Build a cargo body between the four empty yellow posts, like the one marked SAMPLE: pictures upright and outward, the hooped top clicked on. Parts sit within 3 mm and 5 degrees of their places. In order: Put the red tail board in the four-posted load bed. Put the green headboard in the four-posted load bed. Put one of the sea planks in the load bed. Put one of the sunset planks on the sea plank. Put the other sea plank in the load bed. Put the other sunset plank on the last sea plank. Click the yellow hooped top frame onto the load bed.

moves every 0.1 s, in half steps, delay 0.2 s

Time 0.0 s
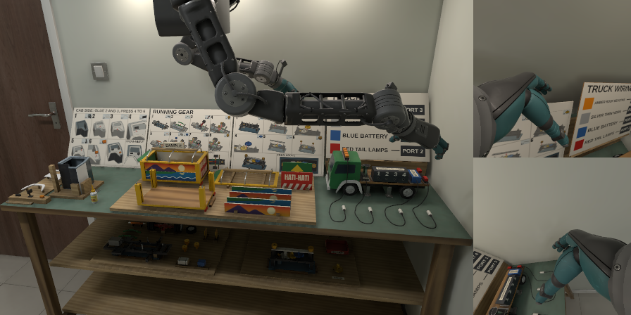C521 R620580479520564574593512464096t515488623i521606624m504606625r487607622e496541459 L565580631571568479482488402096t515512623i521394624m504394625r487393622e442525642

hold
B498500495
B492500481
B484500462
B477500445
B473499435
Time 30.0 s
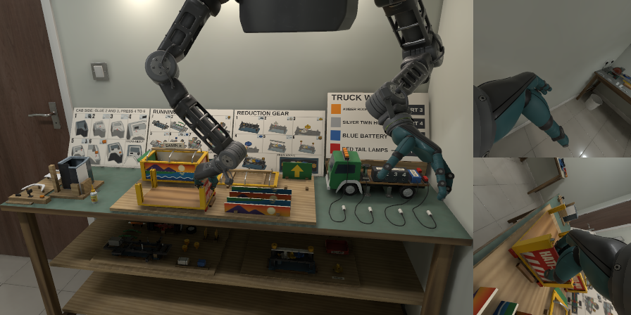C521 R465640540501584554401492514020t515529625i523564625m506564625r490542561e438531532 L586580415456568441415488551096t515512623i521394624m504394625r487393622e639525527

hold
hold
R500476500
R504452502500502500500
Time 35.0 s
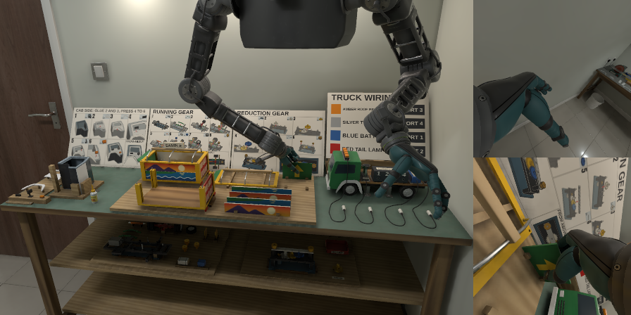C521 R556647590561579497512494599020t515529625i523565626m506564625r490541566e456554577 L586591415456568441415488551096t515512623i521394624m504394625r487393622e639536527

Rt500505500i500494500m500495500
Rt500505500i500494500m500495500
Rt499505500i500494500m500495500
Rt499506500i500494500m500495500
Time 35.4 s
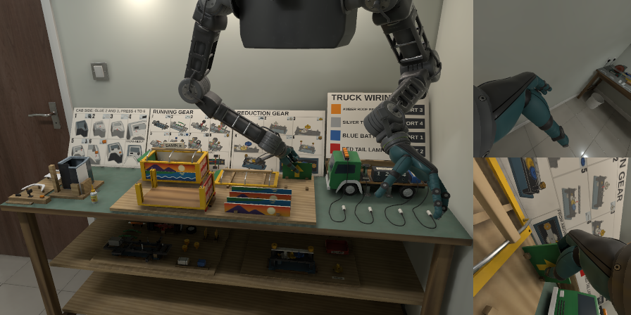C521 R556647590561579497512494599006t516536625i523557626m506557625r490541566e456554577 L586591415456568441415488551096t515512623i521394624m504394625r487393622e639536527

Rt500503499i500498499m500499500
Rt501510496i499495497m500497498r500500499
Rt502517493i498492496m500494496r500500497
Rt503522491i498490495m499492495
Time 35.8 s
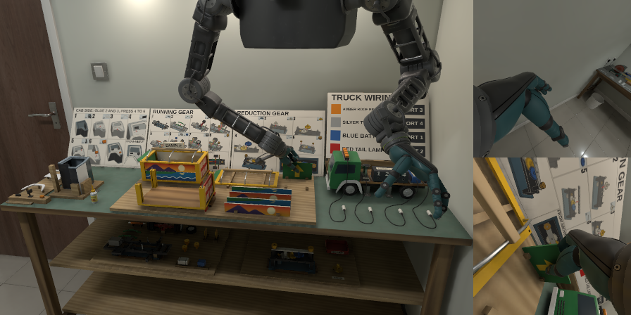C521 R555646590561579497512494599001t515538625i524553627m506554626r490541566e456554577 L586591415456568441415488551096t515512623i521394624m504394625r487393622e639536527

Rr500500497
Ri497489495m499491495r500500497
hold
Rm500491496r500500497
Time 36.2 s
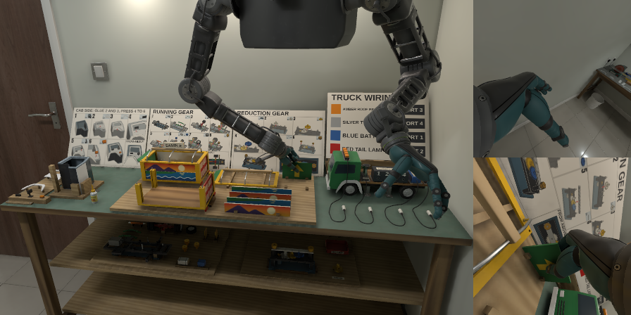C521 R555647590561579497512494599000t515540624i525553626m505554625r490541562e456554577 L586591415456568441415488551096t515512623i521394624m504394625r487393622e639536527

hold
R500486500r500501497
R500464500
R492436498500502500500
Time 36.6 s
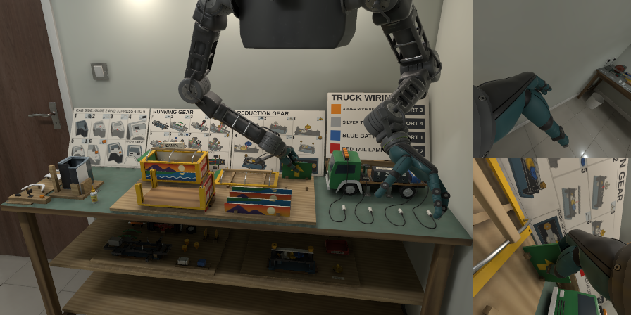C521 R556646589561579497512494599000t515540624i524553625m506554625r490541559e456554577 L586591415456568441415488551096t515512623i521394624m504394625r487393622e639536527

R479414493500508500500r500501498
R452414484501514498500
R425436476503522497500
R403460471503528497500
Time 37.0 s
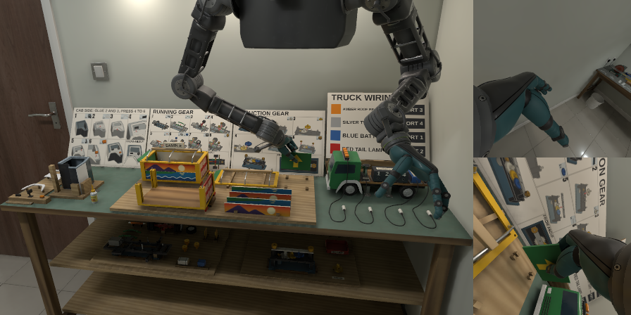C521 R551631588561579494517494598000t515540624i524553625m506554625r490542556e445548582 L586591415456568441415488551096t515512623i521394624m504394625r487393622e639536527

R393474468503532497500
R392478467503534497500
R392480467503534497500
R392482467504532495500
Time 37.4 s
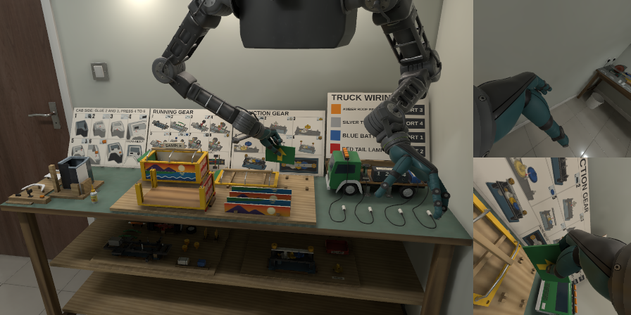C521 R531624582560578484537491593000t515540624i524553625m506554625r490542556e428532587 L586591415456567441415488551096t515512623i521394624m504394625r487393622e639536527

R393482468504532495500
R392484467502532496500
R393484470502534496500
R392486472503534495500
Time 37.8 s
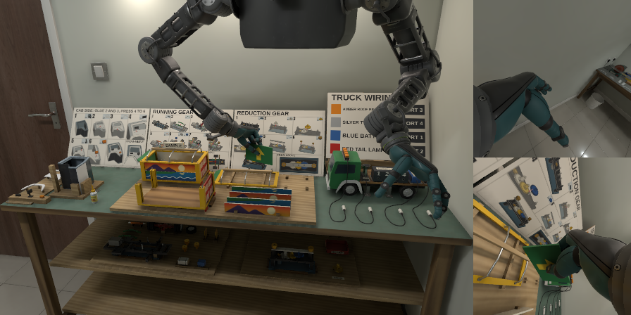C521 R509620575557577472556487582000t515540624i524553625m506554625r490542556e418515592 L586591415456567441415488551096t515512623i521394624m504394625r487393622e639536527

R392486472503534495500
R394488473503532495500
R391490474503532495500
R391492474503534495500
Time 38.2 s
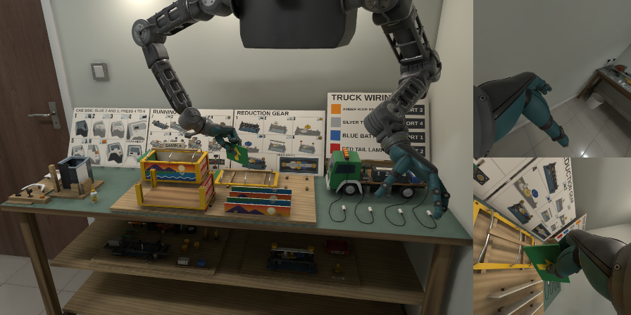C521 R487617569552576461573484566000t515540624i524553625m506554625r490542556e414503595 L586591415456568441415488551096t515512623i521394624m504394625r487393622e639536527

R390492475500534496500t504520492r500501500
R392494476500534496500
R391498478501534494500
R389500477501534494500
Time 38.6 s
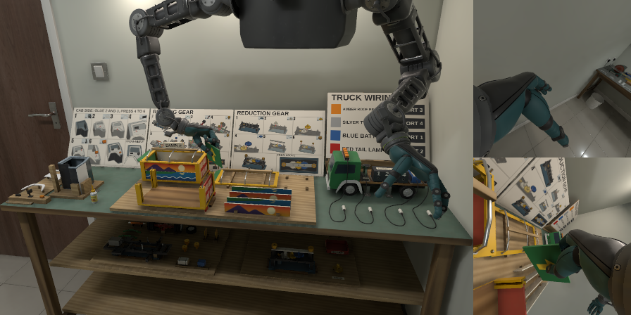C521 R464615564544575451586481547000t515540624i524553625m506554625r490543556e413496596 L586591415456568441415488551096t515512623i521394624m504394625r487393622e639536527

R390500480500532496500
R390500480500532496500
R389502482500532496500
R389504482498534495500
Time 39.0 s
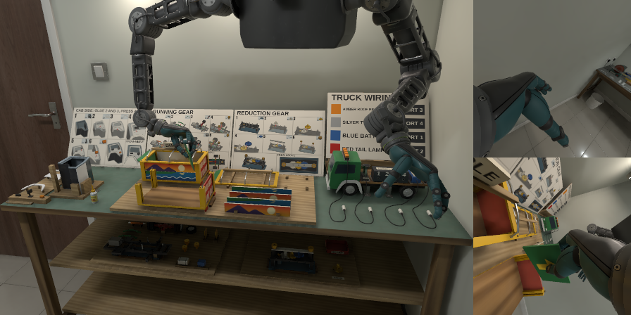C521 R441615559535574442594477527000t515540624i524553625m506554625r490543556e413497595 L586591415456568441415488551096t515512623i521394624m504394625r487393622e639536527

R390504480497534497500
R392504481497534497500
R392506481497532497500
R410512485500528496500
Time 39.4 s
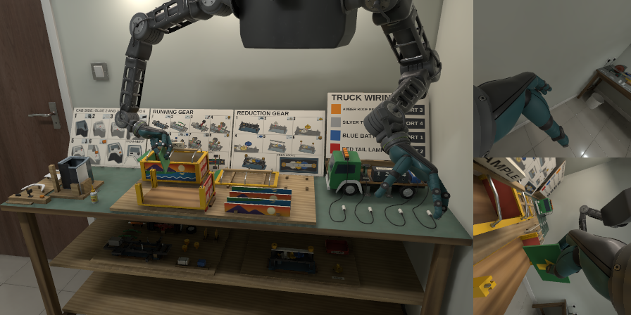C521 R418615555523572434596474505000t515540624i524553625m506554625r490543556e414503594 L586591415456568441415488551096t515512623i521394624m504394625r487393622e639536527

R434518489499520497500
R463518494500512500500
R484512497
hold
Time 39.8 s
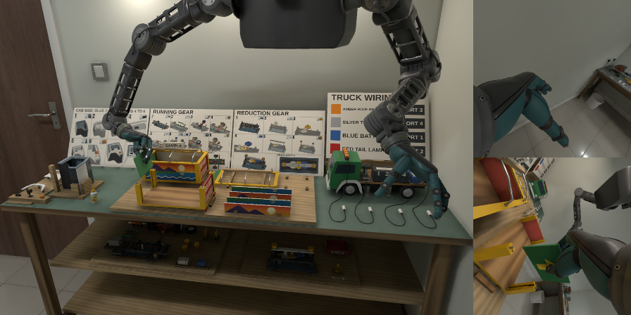C521 R404618553514571431595471491000t515540624i524553625m506554625r490543556e416513590 L586591415456568441415488551096t515512623i521394624m504394625r487393622e639536527

hold
hold
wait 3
R501504503497502501500
R502508505495504502500
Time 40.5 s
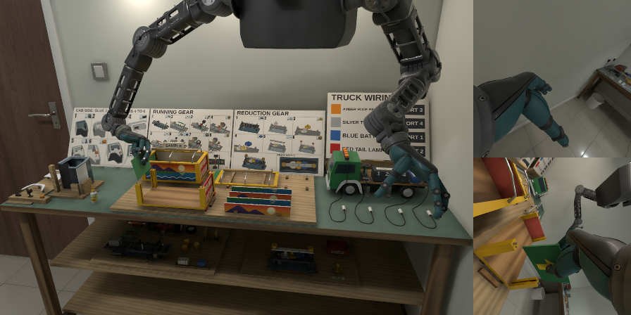C521 R403619553514571431595472490000t515540624i524553625m506554625r490543556e416513590 L586591415456568441415488551096t515512623i521394624m504394625r487393622e639536527

R504510506495504502500
R503508503496504500500e503510495
R501504503497502501500
R500502500
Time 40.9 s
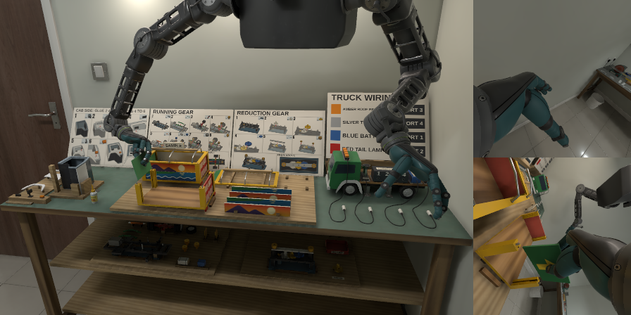C521 R403620553511569428595473489000t515540624i524553625m506554625r490543556e417515590 L586591415456568441415488551096t515512623i521394624m504394625r487393622e639536527

R500504500
R500510500
R500508500498500499500
R500506500
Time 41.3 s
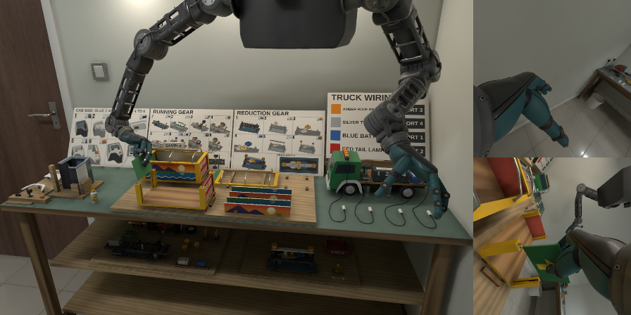C521 R403621554511568428596473488000t515540624i524553625m506554625r490543556e417516589 L586591415456568441415488551096t515512623i521394624m504394625r487393622e639536527

R498502499500496500500
R497502501t505520492i497488496m499490495
R497502501501494503500
R499502502500494504500
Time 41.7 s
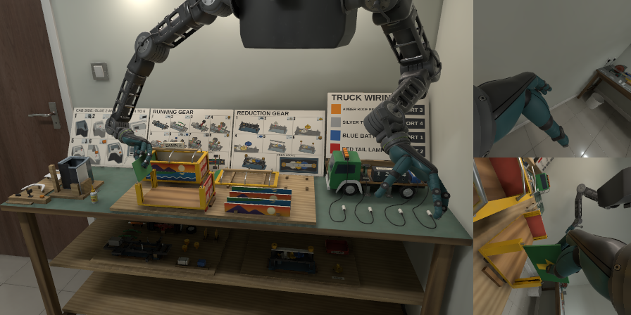C521 R403622554512568428596473490000t515540624i524553625m506554625r490543556e418518588 L586591415456568441415488551096t515512623i521394624m504394625r487393622e639536527

R499502502501498503500
R503502503502502501500
R503504503504504500500
R504504502507502499500
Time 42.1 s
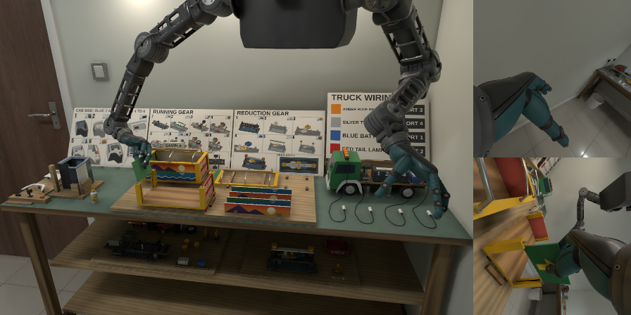C521 R403622554512569428596474492000t516539624i524553626m505553625r490543556e417518588 L586591415456568441415488551096t515512623i521394624m504394625r487393622e639536527

R502504501507502499500
R500502500505502498500
R500502500504502500500
R500502500503502503500
